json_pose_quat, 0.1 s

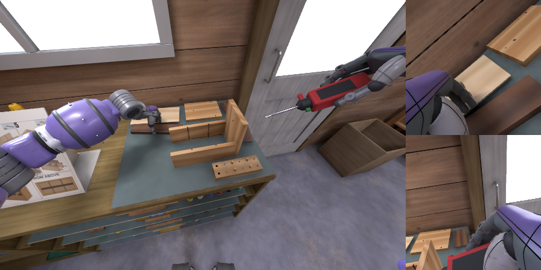R 443 -295 335, 11 63 -77, 98 -17 0, 32, tips -4 20 122, 22 64 124, 6 72 125, -12 78 122. L 605 216 55, 0 0 -100, -100 3 0, 64, tips 15 -7 124, 21 -87 126, 4 -86 125, -12 -87 122. Base. Head 0 49. Camera 161 0 501, 66 0 -75, 0 -100 0
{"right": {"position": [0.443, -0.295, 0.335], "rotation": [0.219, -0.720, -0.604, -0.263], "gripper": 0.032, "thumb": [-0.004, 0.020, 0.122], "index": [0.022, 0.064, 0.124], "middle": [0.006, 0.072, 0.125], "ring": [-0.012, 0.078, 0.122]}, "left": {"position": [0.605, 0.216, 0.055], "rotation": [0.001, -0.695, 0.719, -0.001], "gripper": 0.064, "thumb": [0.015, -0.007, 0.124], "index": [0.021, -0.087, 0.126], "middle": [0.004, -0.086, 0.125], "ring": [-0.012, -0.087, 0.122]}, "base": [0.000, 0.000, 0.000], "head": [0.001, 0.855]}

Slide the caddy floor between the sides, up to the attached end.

{"right": {"position": [0.443, -0.295, 0.336], "gripper": 0.017, "thumb": [0.007, 0.054, 0.113], "index": [0.020, 0.050, 0.119], "middle": [0.005, 0.057, 0.119], "ring": [-0.011, 0.073, 0.122]}, "left": {"position": [0.604, 0.217, 0.045], "rotation": [0.001, -0.700, 0.715, -0.001], "gripper": 0.065, "thumb": [0.014, -0.007, 0.124]}, "head": [-0.002, 0.852]}
